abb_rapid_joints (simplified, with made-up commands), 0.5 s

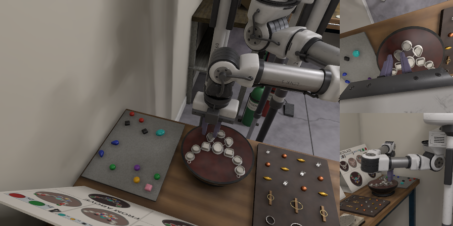R joints -52 94 83 136 83 92 96, 558 -93 95, 0 0 -100, 2 100 0, 21. Torso joints 653. Camera 994 -75 590, -67 -22 -71, -32 95 1
MoveAbsJ [-52.0,93.8,83.2,136.3,82.7,92.0,96.5], v10, fine, tool0;
g_MoveTo 21.0;
Set_torso [653.2];

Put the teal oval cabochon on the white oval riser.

MoveAbsJ [-33.2,93.9,84.7,130.3,83.8,91.6,108.2], v300, fine, tool0;
g_MoveTo 34.0;
